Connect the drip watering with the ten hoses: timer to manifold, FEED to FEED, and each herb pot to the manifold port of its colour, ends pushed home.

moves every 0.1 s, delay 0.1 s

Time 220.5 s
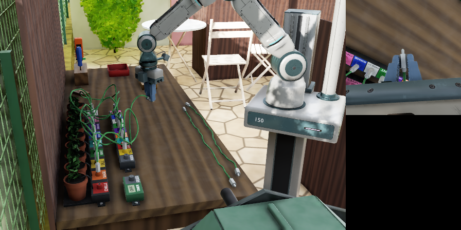C523 R478642621501600502571501429015e549535620

R487499464486514516500
R484500464487514516500
R480500468488515517500
R476500471489515518500
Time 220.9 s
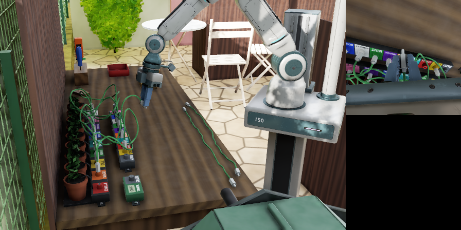C523 R471642606476596485554500416015e554531621

R470501477490514519500
R466503484491514519500
R467510491492514519500
R471516494493514519500
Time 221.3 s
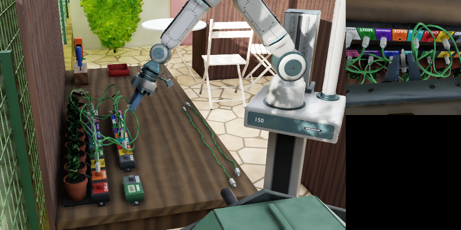C523 R458643597447583481534500406015e552533622

R480522497495511516500
R488526499497507511500
R494525500499503506500
R498521500
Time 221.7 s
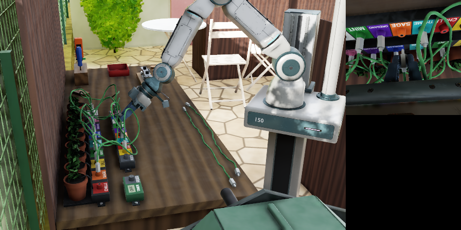C523 R451653597429569485521500402015e542542629

R500512499500500500500
hold
hold
hold
R500501500
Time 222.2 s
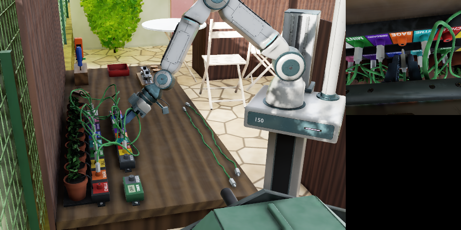C523 R450657596429569485520500402015e538546630

R499503500500499501500
R499505500
R499506500
R500506500501500500500
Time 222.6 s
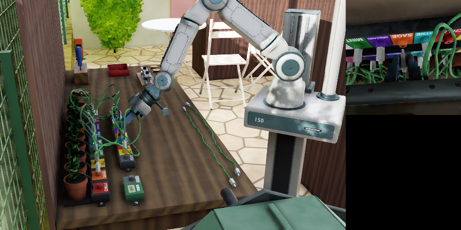C523 R450658596428568485521500402015e537547631

R501506500
R500505500
R500505500
R500507500
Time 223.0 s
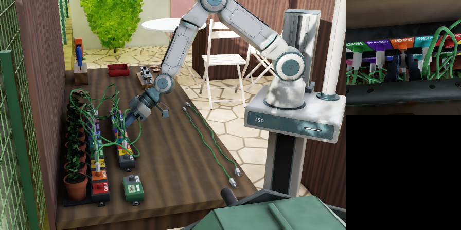C523 R450660596428568485521501402015e536549631

R500509500
R500511500
R500512501
R500513501
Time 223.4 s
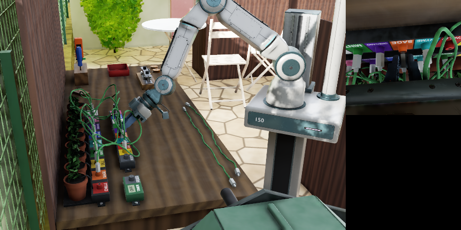C523 R450661596427567485521501402015e535550631

R500515500
R500517500
R500519500
R500521500
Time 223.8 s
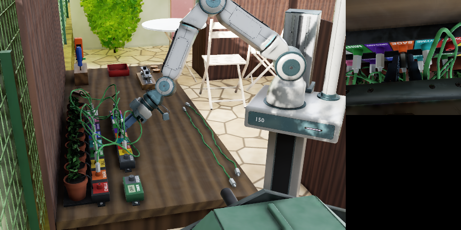C523 R450662596426565485521501402015e535551632

R500524500
R500525500
R500525501
R497502499500500500500
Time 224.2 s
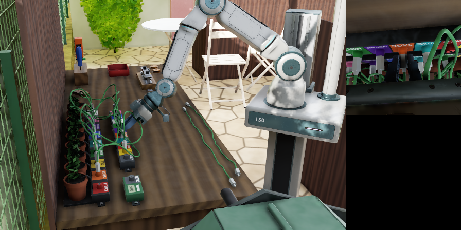C523 R450663596425565485521501402015e534552632

hold
hold
hold
hold
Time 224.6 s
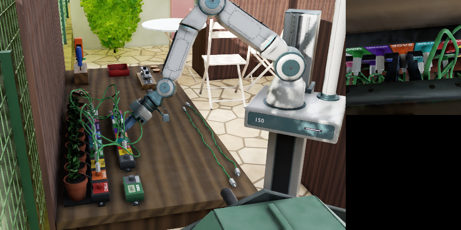C523 R450663596426565485521501402015e534552632

hold
R498500500500500500500
R498499500
R498498500
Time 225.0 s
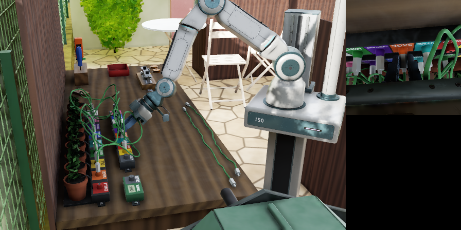C523 R450663596426565485521501402015e534551632

hold
hold
R500500500500500500500
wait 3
R500500500500500500514
hold
hold
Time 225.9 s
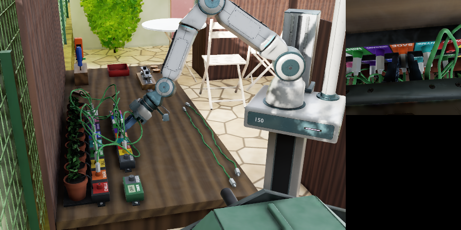C523 R450663596426566485521501402028e534551632

hold
R503497500
R510489502500500501500
R518481503500500499500
R524479502501500495500
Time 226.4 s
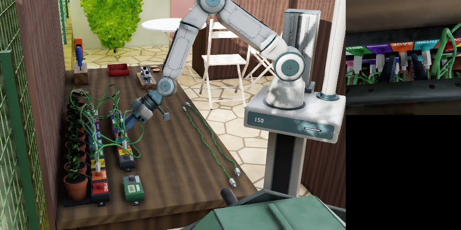C523 R452661596426565485521501402029e536549632

R526482499503500490500
R525488496504501485500
R524492494504501482500
R522494491504501482500
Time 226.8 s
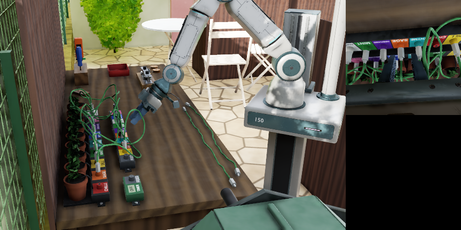C523 R462653596435575487521501402029e546537624

R520495489503501484500
R518495488503502486500
R518496490503502485500
R523498486504503481500
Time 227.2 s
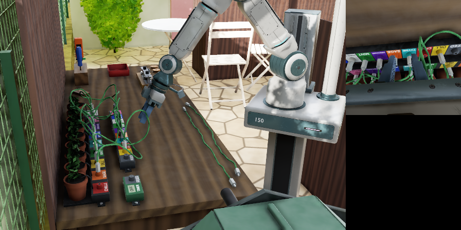C523 R471651592455589491519500402029e556533601

R529499482505505477500
R531499479505506476500
R531499479504507475500
R531500479503509475500
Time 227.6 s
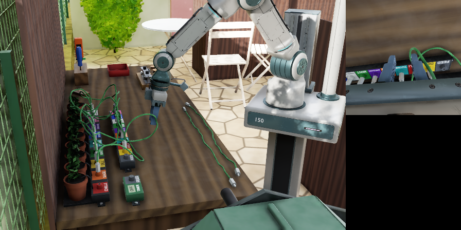C523 R483650584484599498513500401029e561537584

R531501477502510476500
R530501476500512477500
R530500476499513477500
R529501476498515478500
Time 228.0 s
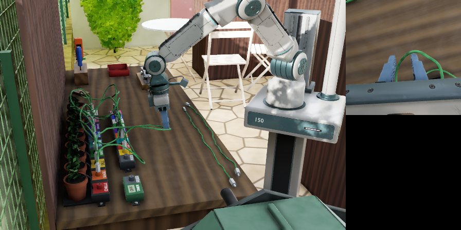C523 R495650574518598500498500400029e558543578

R529501475497516480500
R528501474496518482500
R528501474495520483500
R527502474494521486500
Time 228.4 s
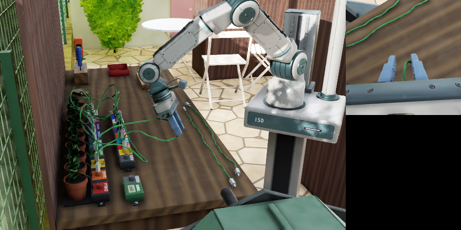C523 R508650563545588488474500403029e553548577

R526503475494522488500
R526503474494523490500
R525504475495524491500
R525505476495524493500
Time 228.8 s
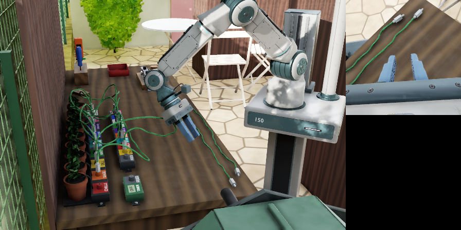C523 R519651552553577464445499417029e553547578

R524506477495525495500
R524507478496525497500
R524508480497525498500
R525509483497525499500
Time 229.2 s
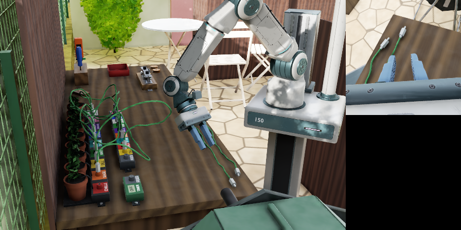C523 R529654542541570441418500442029e557543580

R524510486498524499500
R522511491499519500500
R518510494500512500500
R510506497500506500500
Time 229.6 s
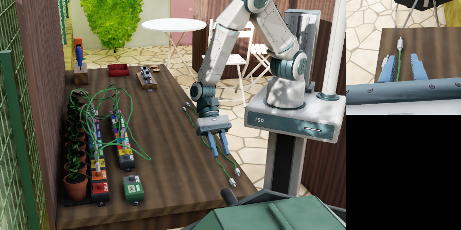C523 R539658535520567429404500473029e563538580

R504502499
hold
hold
hold
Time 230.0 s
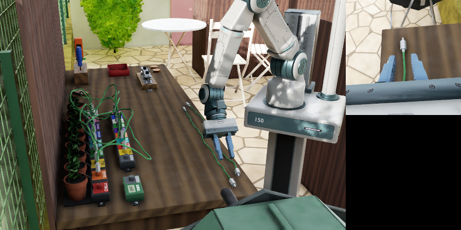C523 R542660534516567428402500478029e564538579

R499500500
R501502495
R503506485
R506512475
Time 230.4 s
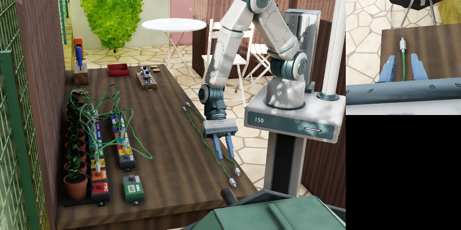C523 R542660534516567428402500478029e563539578

R507516471500501500500e503514479
R506518474
R505518480
R503517488
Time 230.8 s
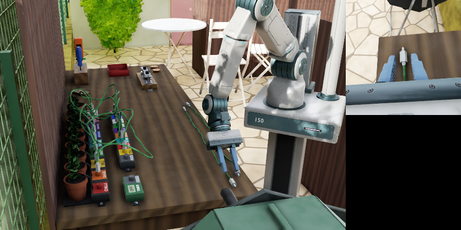C523 R545667523516567428402500478029e564544571

R502514494
R501509497
R500504499
hold
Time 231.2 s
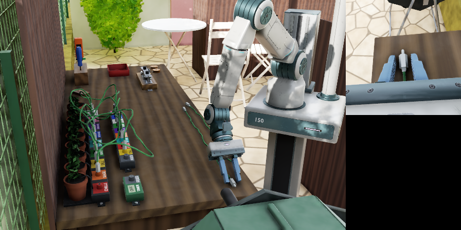C523 R546673519516567427402500478029e562549566

hold
R500500500500500500471
hold
hold
hold
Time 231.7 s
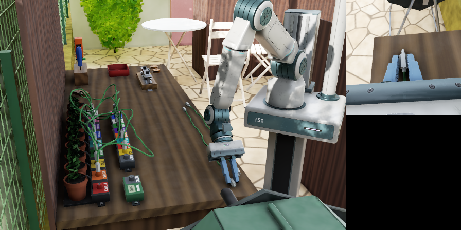C523 R545673519516567427402500478015e562550566

hold
hold
R499488500501500501500
R498475500502498501500
R497463501506492502500
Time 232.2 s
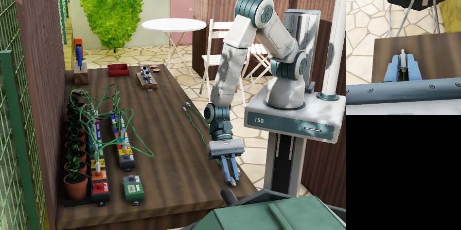C523 R545670519515568428402499478015e563548567

R493457502511487504500
R487453501515484506500e532470515
R481454501517482507500
R473458500517481509500
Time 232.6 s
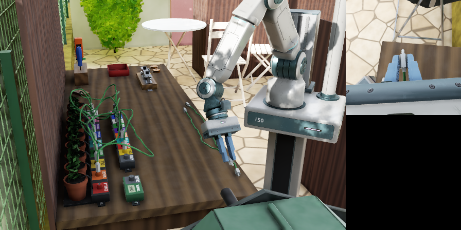C523 R541651519523580444409498460015e574535575

R465463500517482510500
R459470499516482511500
R454476497515481512500
R449481496514481513500
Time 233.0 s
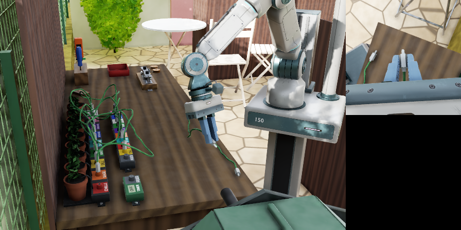C523 R526636519521594472423499436015e579534572

R447485496513481514500
R445489495511481515500
R444491494510482516500
R443493493509482516500
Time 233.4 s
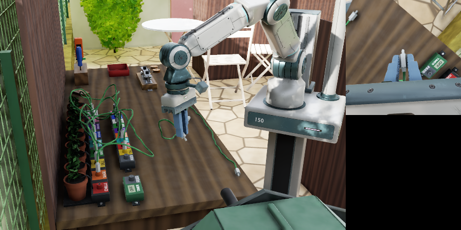C523 R503630518506600495444499417015e573544564

R443494492508481517500
R443496491507481518500
R443497490506481518500
R443502489504482519500
